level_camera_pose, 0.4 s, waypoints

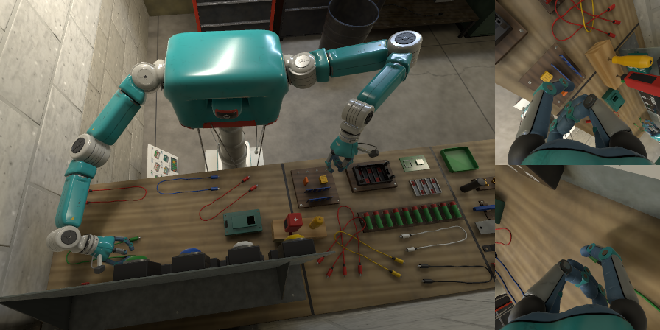R -408 950 91, 59 80 -11, -79 60 15, 0, tips 0 22 80, 15 0 123, 0 -7 98, -15 0 123. L 313 797 351, -6 89 -44, 22 -42 -88, 0, tips 0 -22 80, 15 0 123, 0 8 97, -15 0 123. Base. Camera 1860, 1 91 42, 100 -1 0
R398737273559580489421560515000t500500500i500500500m500500500r500500500 L578699338494589456522458412000t500500500i500500500m500500500r500500500 B500500500

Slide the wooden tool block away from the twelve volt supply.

R420728280559580493420560509000t500501505m500491490 Lt500499505m500509490
